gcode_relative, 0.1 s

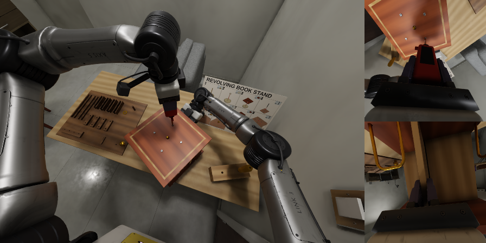R 482 100 188, -72 39 -57, -47 -88 0, 12. L 431 128 453, 0 0 -100, 86 50 0, 42. Base. Head 17 63. Camera 220 19 767, 43 13 -89, 30 -95 0

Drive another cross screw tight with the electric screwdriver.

T1 G91 G1 X0.0 Y0.0 Z0.0 A0.0 B0.0 C0.0 S9.2
T2 G91 G1 X-0.9 Y0.6 Z-0.3 A0.0 B0.0 C0.0 S32.4
